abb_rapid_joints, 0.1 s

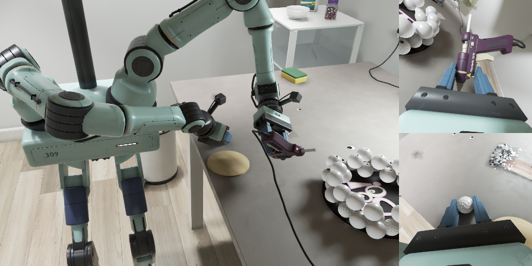R joints -24 90 52 91 122 -29 -42, 35 383 20, -51 56 -65, 73 68 0, 35. L joints 76 27 4 121 89 74 43, 245 465 93, 93 -23 -29, -6 -86 50, 43. Torso joints 288. Camera 953 92 635, -82 20 -53, 23 97 0
T_ROB_R: MoveAbsJ [-24.3,89.7,51.6,90.6,122.4,-29.2,-41.7], vmax, fine, tool0;
T_ROB_R: g_MoveTo 35.2;
T_ROB_L: MoveAbsJ [76.4,27.2,3.9,120.8,88.6,73.6,42.6], vmax, fine, tool0;
T_ROB_L: g_MoveTo 43.1;
Set_torso [288.1];

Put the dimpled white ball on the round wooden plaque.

T_ROB_R: MoveAbsJ [-24.4,88.4,52.1,91.3,122.8,-29.5,-40.6], vmax, fine, tool0;
T_ROB_R: g_MoveTo 31.0;
T_ROB_L: MoveAbsJ [76.4,27.3,3.9,120.8,88.6,73.8,42.5], vmax, fine, tool0;
T_ROB_L: g_MoveTo 33.3;
